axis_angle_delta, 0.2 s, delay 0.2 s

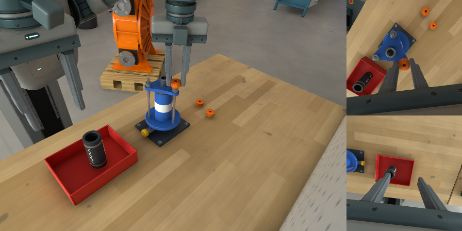R 481 -278 265, 0 0 -100, -33 -94 0, 74. L 600 7 213, 0 0 -100, 88 47 0, 29. Camera 797 -474 541, -28 69 -66, 91 42 5

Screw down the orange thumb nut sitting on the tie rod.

right position: 0.0 0.0 0.0; rotation: -0.99 0.07 -0.09 0.1
left position: 0.0 -0.1 0.0; rotation: 0.00 0.00 -1.00 62.3; gripper: 0.0
